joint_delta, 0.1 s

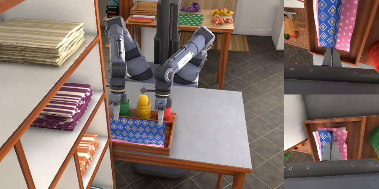R joints -18 47 -8 66 -22 53 110, 660 -126 86, 34 0 -94, -94 0 -34, 2. L joints -10 50 15 63 -43 60 -56, 661 83 88, 34 0 -94, -94 0 -34, 2. Torso joints 399. Base. Camera 1716 233 940, -82 -18 -55, -20 98 -2

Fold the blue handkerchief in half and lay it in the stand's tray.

R506511505490511531492503 L506509505494515526489503 B500500500
